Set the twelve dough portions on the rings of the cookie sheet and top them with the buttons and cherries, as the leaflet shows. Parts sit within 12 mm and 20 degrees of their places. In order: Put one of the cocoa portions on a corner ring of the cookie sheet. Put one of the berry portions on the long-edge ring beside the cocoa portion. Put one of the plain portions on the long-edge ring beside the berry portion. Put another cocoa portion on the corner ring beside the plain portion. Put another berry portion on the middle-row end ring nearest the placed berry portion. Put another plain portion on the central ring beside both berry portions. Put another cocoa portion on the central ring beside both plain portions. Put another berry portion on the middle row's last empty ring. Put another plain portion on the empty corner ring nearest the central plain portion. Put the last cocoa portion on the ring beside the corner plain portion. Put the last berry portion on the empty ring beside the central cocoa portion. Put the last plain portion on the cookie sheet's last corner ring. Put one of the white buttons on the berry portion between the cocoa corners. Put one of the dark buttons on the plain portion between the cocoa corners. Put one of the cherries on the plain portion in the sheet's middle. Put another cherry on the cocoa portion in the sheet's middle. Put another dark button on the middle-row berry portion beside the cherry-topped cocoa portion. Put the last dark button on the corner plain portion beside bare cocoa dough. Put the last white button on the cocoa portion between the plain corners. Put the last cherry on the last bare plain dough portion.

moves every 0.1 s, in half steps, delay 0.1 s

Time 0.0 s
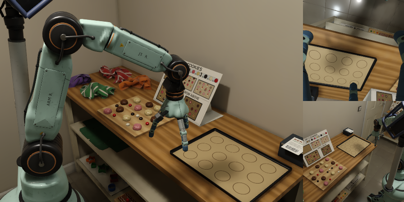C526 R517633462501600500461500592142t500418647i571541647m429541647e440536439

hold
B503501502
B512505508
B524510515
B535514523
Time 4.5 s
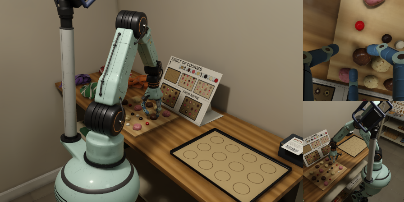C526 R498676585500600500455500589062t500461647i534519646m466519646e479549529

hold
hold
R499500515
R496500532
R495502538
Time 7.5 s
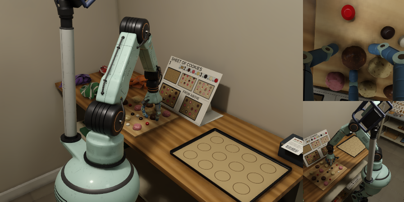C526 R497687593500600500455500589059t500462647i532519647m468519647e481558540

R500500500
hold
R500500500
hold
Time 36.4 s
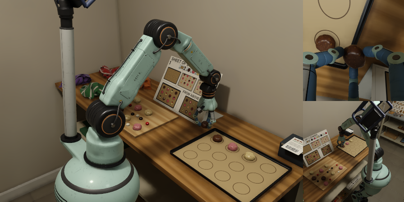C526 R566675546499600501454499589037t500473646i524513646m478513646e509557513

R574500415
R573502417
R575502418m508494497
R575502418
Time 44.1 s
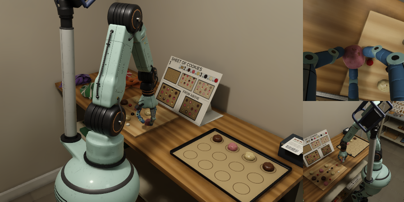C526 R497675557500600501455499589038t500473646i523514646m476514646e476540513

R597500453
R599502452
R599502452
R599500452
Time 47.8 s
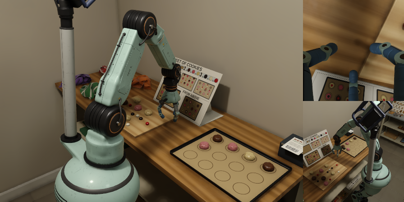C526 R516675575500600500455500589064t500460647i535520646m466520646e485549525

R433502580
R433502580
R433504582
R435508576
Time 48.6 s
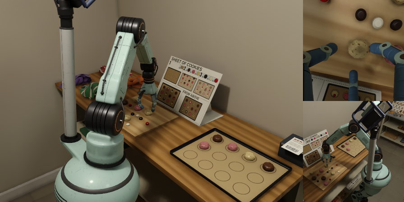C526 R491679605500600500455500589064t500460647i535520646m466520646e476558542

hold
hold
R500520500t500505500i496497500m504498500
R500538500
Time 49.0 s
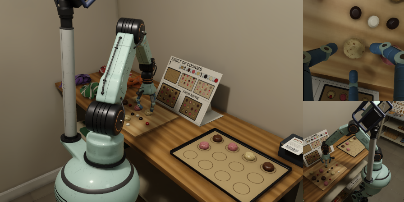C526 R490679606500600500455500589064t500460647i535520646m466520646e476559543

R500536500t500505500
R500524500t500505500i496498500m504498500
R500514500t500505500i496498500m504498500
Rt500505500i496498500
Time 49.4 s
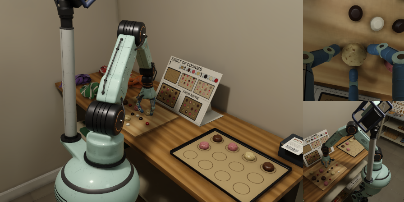C526 R490687606500600500455500589050t500468647i529517646m471517646e477562546

Rt500505500i496498500m503498500
Rt500505500i496498500m503498500
Rt500505500i496498500m503498500
Rt500501500i501500500m503498501
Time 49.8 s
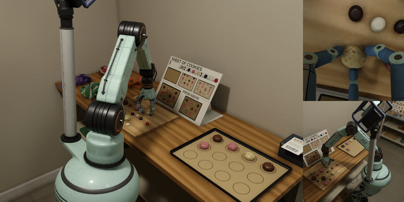C526 R490687606500600500455500589043t500472647i526516647m474515646e477562546

Rt500502499i498498499m501499500
Rt500505498i494496498m505497498
R501496498t500508497i491494497m507496497
R507470492i490494497m508495497
R514444483t500508497i490494496m509495496
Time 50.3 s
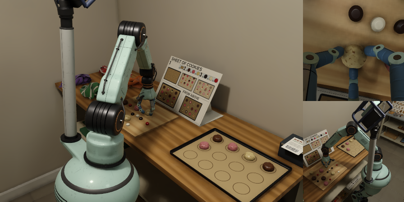C526 R490685605500600500455500589040t500474646i525515646m475514646e477561544

R535446457t500509497i489494496m510494496
R555462432
R567480420
R568494417
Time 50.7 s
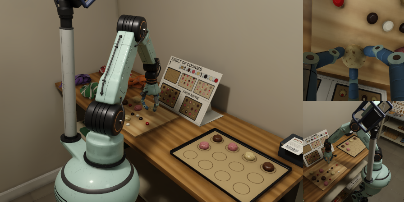C526 R501675592500600501455499589038t500475646i525514646m476514646e480552533

R570500418500500500500
R570500418
R567500418
R567500418
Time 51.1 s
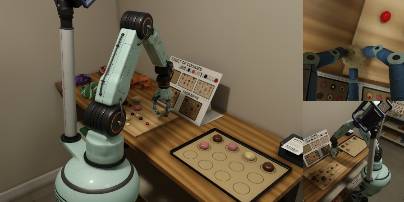C526 R515675576499600501455499589038t500475646i524514646m476514646e486549524

R570500418
R568500417
R568500417
R568500417
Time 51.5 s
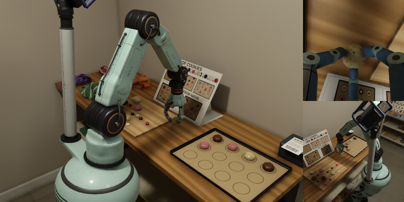C526 R530675558500600501455499589037t500475646i524514646m476514646e491547515

R569500419
R570500418
R571502416
R571502416
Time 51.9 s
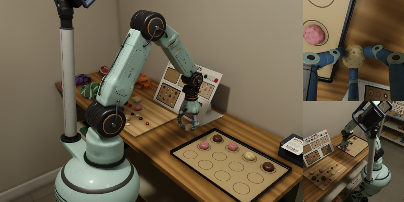C526 R547675538500600501455499589037t500476646i524514646m476514646e498548509

R571500416
R570500418
R570510418500500500500
R566520422
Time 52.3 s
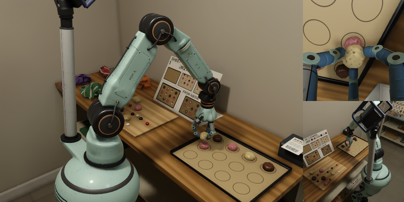C526 R561676521500600501455499589037t500476646i524514646m476514646e506551502

R553540436
R539556453t500506498i490496496
R523558474
R509546491
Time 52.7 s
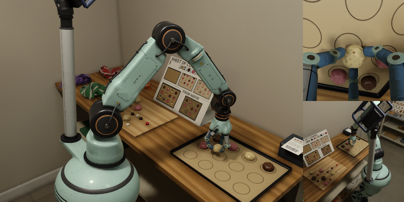C526 R572685509499600501455499589037t500476646i523514646m476514646e516558499

R501526498
Rt500505498i492497497m508496497
Rt500504499i493497498m507497498
Rt500505498i492496497m508497497
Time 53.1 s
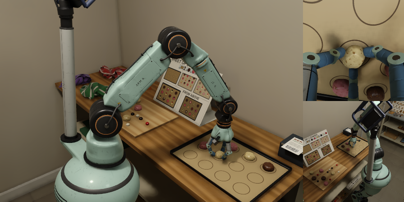C526 R572689508500600501455499589036t500475646i523514646m476513645e518560499

Rt500504499i494497498m506497498
Rt500502499i498499499m502499499
R500500500t500499500i501501500m499500500
Rt500497500i503502500m497502500
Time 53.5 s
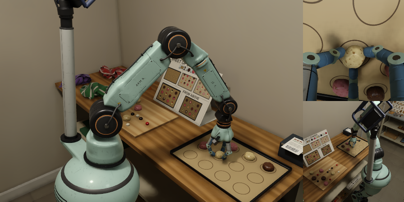C526 R572689508500600501455499589038t500475646i524515646m476514645e518560499

Rt500495500i504502500m496502500
R499488502t500485500i511506501m488507501
R496470503t500487500i509505501m490506501
R484448512t500491500i506503501m494504501
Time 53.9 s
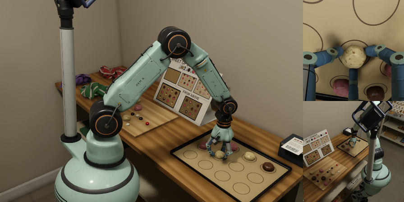C526 R572688508500600501455499589055t500465646i530518646m469518646e516558499

R469436527500502500500t500498500
R447446546
R430470562500502500500
R421488569499504502500
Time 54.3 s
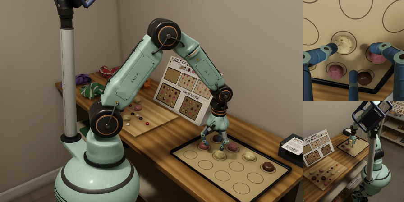C526 R564676516500600501455500590064t500460646i534520647m465520647e505550501

R418496574499504502500
R419500572
R420500570502504501500
R418500571502506501500
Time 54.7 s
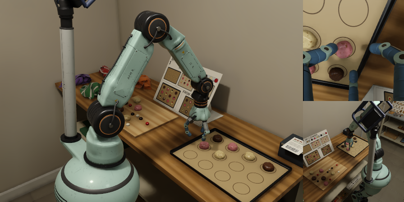C526 R543675533500600500458500591064t500460646i534520647m465520647e495546507

R419500569
R419500572499504502500
R418500574
R420500570502504501500
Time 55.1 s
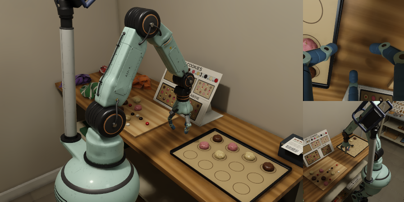C526 R528675547500600499461501592064t500460646i534520647m465520647e487544512

R419500569502506501500
R420500570502506501500
R419500572502504501500
R419500572501504503500
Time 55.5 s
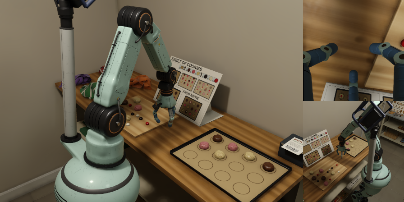C526 R510675562501600500465500594064t500460646i534520647m465520647e481544518

R418500574501506503500
R418500574
R418500574502504501500
R418500574502506501500
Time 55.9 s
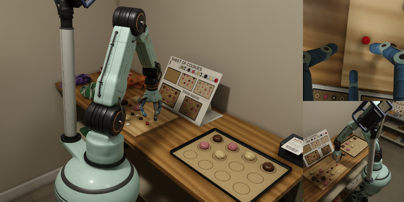C526 R492675578500600500468500595063t500460646i534520647m465520647e475546526

R419500572
R419502572501504503500
R419502572501504503500
R418500574502504501500
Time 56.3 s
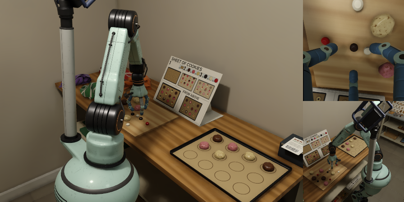C526 R474675594500600500471500596063t500460646i534520647m465520647e468551535

R419502572502504501500
R419504572
R423508570500502500500
R437516557
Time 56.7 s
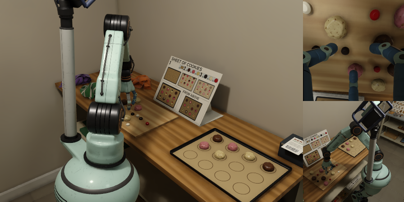C526 R456675610500600500474500596063t500460646i534520647m465520647e460558545

R452522542502502501500
R475514521
R492504507
hold
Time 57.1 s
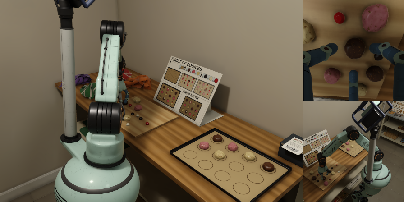C526 R447679617500600500475500597063t500460646i534520647m465520647e456562550

hold
R502522501t500505500i495497500m504497500
R502540501
R500538500i495497500m504497500
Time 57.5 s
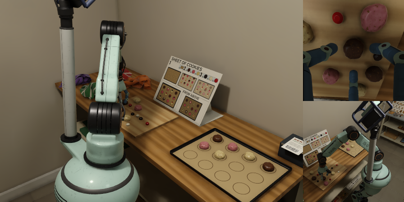C526 R448682617500600500475500597059t500463646i532519647m467519647e456564552

R500526500t500504500i495497500m505498500
R500514500t500504500i495497500m505498500
Rt500504500i495497500m505498500
Rt500504500i495497500m504497500
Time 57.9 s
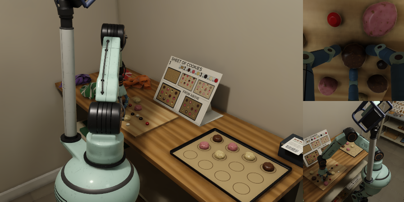C526 R448687617500600500475500597047t500468646i527516647m472516647e456566553

Rt500504500i495497500m504497500
Rt500504500i499499499m501499500
Rt500502499i496497498m504498498
Rt500505498i491495496m509495497
Rt500508497i487492495m512493495
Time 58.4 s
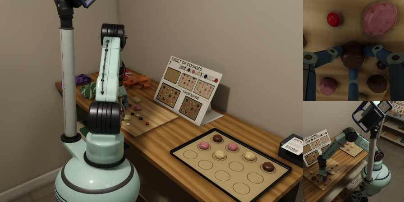C526 R448687617500600500475500597042t500470647i524514647m475515647e456566553

R501494498i488493495
R508470493
R518444485m510495496
R541444463i490495496
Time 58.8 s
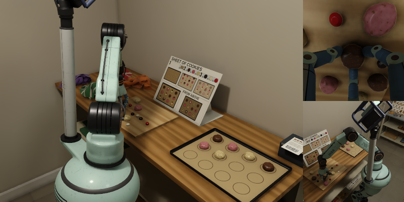C526 R449681616500600501475499597039t500471646i523513646m476514646e457562550

R565460440
R577480430
R579492427
R579498427
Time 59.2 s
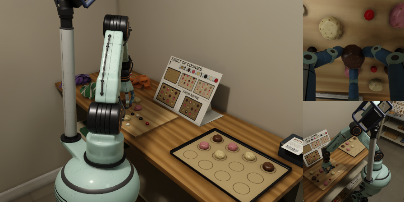C526 R463675603500600501475499597038t500471646i523513646m477514646e465552538

R579500427
R580500425
R580500425m508494497
R579500427
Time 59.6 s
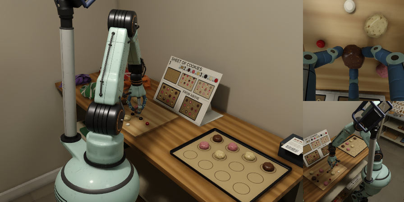C526 R480675587500600501475499597038t500472646i522513646m477514646e472547529

R581500428
R581500428
R579500427
R580500425
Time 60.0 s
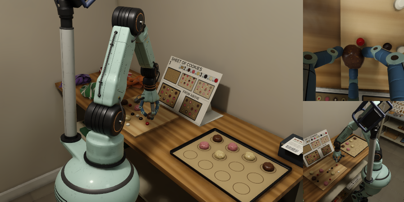C526 R498675571500600501475499597037t500472646i522512646m477513646e479544520

R582500426
R582500426
R582500426
R581500428500500500500
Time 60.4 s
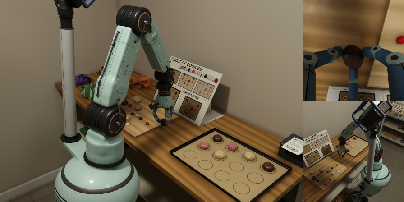C526 R518675553500600501475499597037t500472646i522512646m477513646e485543513

R581500428
R582500426
R582502426
R583502427
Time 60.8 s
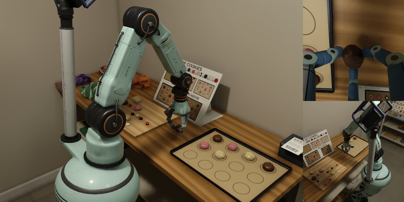C526 R533675539499600501475499597037t500472646i522512646m477513646e492544507

R582500429
R582500426
R582500426
R582502426
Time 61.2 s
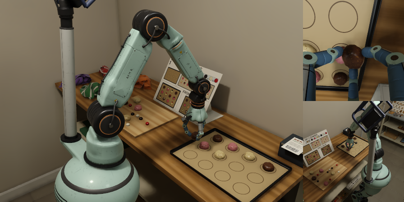C526 R551675522499600501475499597037t500472646i522512646m477513646e500547502

R582502429
R581500428
R581502428
R582510426
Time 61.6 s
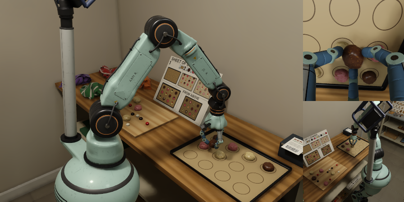C526 R569676506499600501475499597037t500472646i522512646m477513646e510552496

R577520430t500508497i492496497m508494497
R563540443
R548556458
R526556478
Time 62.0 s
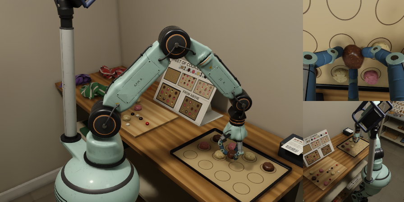C526 R585684492499600501474499597037t500472646i522512646m476513646e522562490

R509548491
R501528498
hold
hold
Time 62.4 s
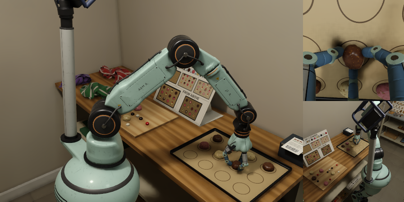C526 R586690490500600500475500597037t500473645i522513646m476513646e525566490

R499502502t500505499i494497498m506495498
Rt500502499i498499499m502498499
Rt500499500i501501500m499501500
R499500502t500497500i503502500m497502500
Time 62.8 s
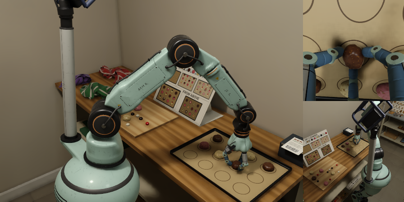C526 R586690490500600500475500597038t500472645i522513646m476513646e525566490

R499488502t500495500i504502500m496502500
R498472504t500487501i512507500m490506500
R487448516t500490501i510506501
R473432533m494504501
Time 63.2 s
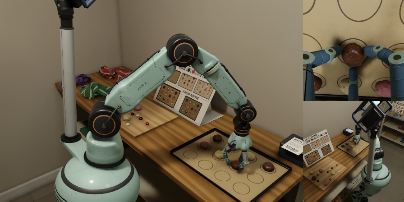C526 R586685491500600500475500597054t500464646i530517646m470517646e521562491

R451446555i503502500
R436470575
R428488586
R428496586
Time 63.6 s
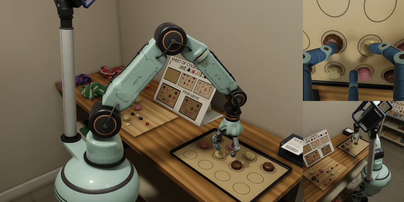C526 R574676504501600500475500597064t500460646i534520647m465520647e510553497

R426500585
R426500585
R429500584
R429500584
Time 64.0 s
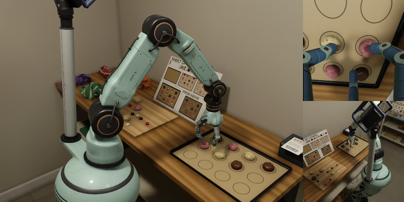C526 R558676523500600500475500597064t500460646i535520647m465520647e502549504

R428500586
R428498586
R428500586
R428500586
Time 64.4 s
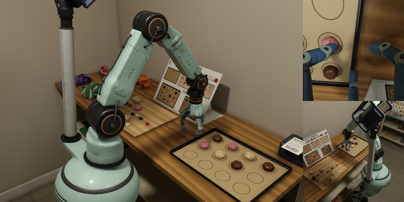C526 R540675544500600500475500597064t500460646i535520647m465520647e494547511

R428500586
R427500583
R426500585
R427500588
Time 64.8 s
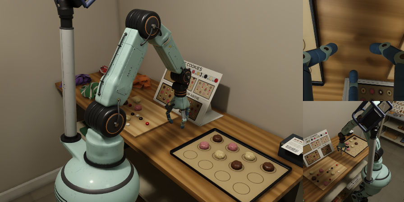C526 R526675560500600500475500597064t500460646i535520647m465520647e488547519

R430500587
R429500584
R428500586
R428500586500500500500
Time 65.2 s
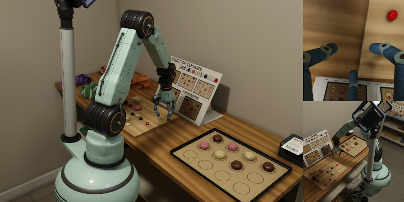C526 R510675579500600500475500597064t500460646i535520647m465520647e483550527

R429500584
R428500586
R428500586
R427502588
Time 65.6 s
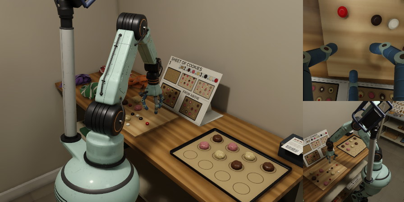C526 R494675598501600500475500597064t500460646i535520647m465520647e476554538

R428504586
R430508582
R443516567
R459522550
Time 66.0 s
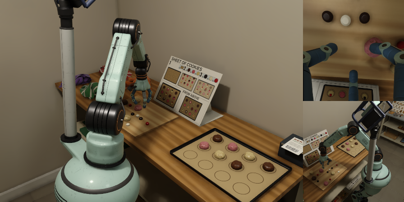C526 R479676616500600500475500597064t500460646i535520647m465520647e470562548

R477516529
hold
hold
hold
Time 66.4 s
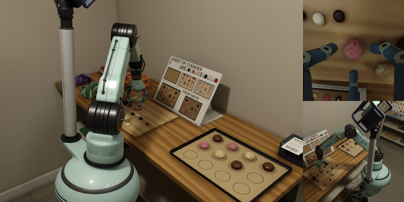C526 R474679621500600500475500597064t500460646i535520647m465520647e469565551

R499520502t500505500i496497500m505497500
R497538501
R497538501
R500526500t500505500i496498500m505497500
